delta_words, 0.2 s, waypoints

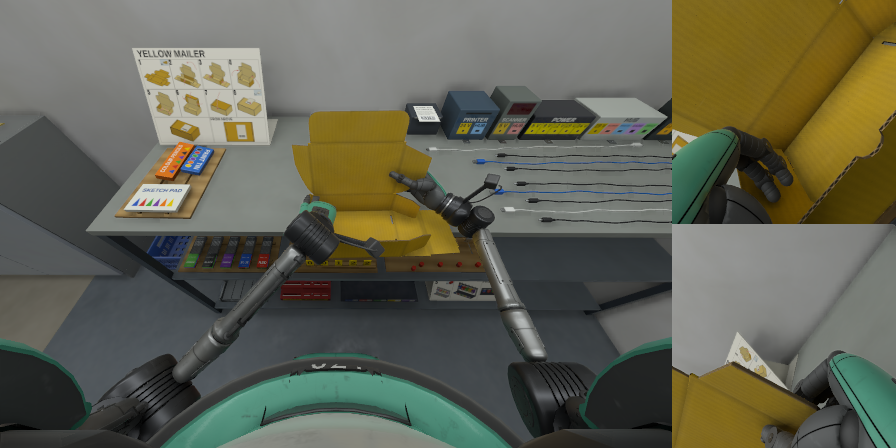R 141 376 431, -98 -19 5, 4 8 100, 0, tips 22 40 122, 17 52 124, 5 53 124, -13 54 121, -26 54 109. L -37 452 305, -17 97 14, -17 11 -98, 55, tips 15 1 124, 21 -72 123, 2 -66 124, -16 -135 107, -37 -122 87. Base. Head 0 50. Camera 1361, 0 80 60, 100 0 0

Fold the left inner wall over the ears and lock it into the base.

R left 2 down 11 near 1 tipnear 1 tipright 1t497524488i502486493m500494497r501496498l499498500 L left 3 down 6 away 2 tipnear 2 tipleft 1 close 2t500501500i500500500m503505501r500500500l499499498 B500500500 E501500
